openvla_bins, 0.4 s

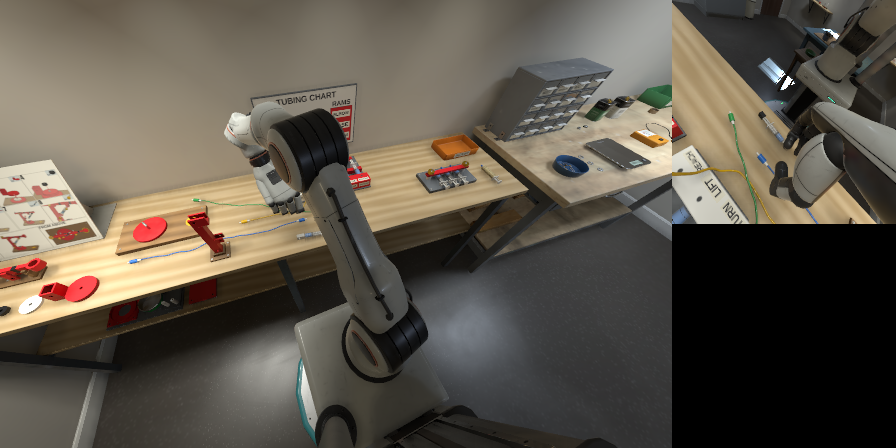R -165 -70 835, 1 45 89, 62 70 -36, 13, tips 24 42 155, 25 91 156, 9 62 105, -14 57 94, -31 55 85. Base. Camera 1589, 0 -59 -81

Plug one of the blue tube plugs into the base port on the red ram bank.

119 156 153 134 147 83 24 128 128 128 128 128 128 128 128 128 128 128 128 128 128 128 128 128 128
